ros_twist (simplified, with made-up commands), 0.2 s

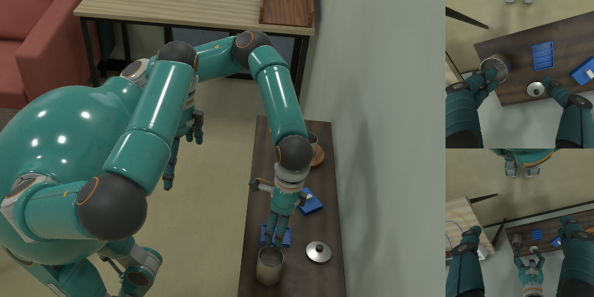R 303 -31 296, 0 0 -100, 0 100 0, 126, tips 0 -75 146, 12 74 147, -12 74 147. L 527 -3 124, -1 0 -100, 9 100 0, 73, tips 0 46 145, 12 -45 147, -12 -44 147. Base. Camera 582 -670 950, -21 71 -67, 95 31 3

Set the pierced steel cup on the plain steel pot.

right_twist: {linear: {x: 0.000, y: 0.000, z: 0.000}, angular: {x: 0.00, y: 0.00, z: 0.00}}
right_gripper: {position: 0.126}
right_thumb: {thumb_x: 0.000, thumb_y: 0.000, thumb_z: 0.000}
right_index: {index_x: 0.000, index_y: 0.000, index_z: 0.000}
right_middle: {middle_x: 0.000, middle_y: 0.000, middle_z: 0.000}
left_twist: {linear: {x: 0.001, y: -0.152, z: -0.019}, angular: {x: -0.02, y: 0.03, z: -0.02}}
left_gripper: {position: 0.074}
left_thumb: {thumb_x: 0.000, thumb_y: 0.000, thumb_z: 0.000}
left_index: {index_x: 0.000, index_y: 0.000, index_z: 0.000}
left_middle: {middle_x: 0.000, middle_y: 0.000, middle_z: 0.000}
cmd_vel: {linear: {x: 0.000, y: 0.000}, angular: {z: 0.00}}
